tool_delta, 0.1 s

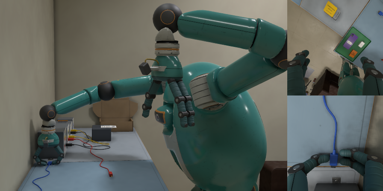R -414 465 1419, 0 100 1, -98 0 -18, 21, tips 0 -21 130, 12 18 130, -12 18 131. L 55 132 796, -1 100 0, -63 0 77, 126, tips 0 75 145, 12 -74 147, -12 -74 147. Base. Camera 1224, 0 10 99, 100 -1 0

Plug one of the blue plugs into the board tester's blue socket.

R500500502500500500493t500503500i500495500m500495500 L501500500 B500500500
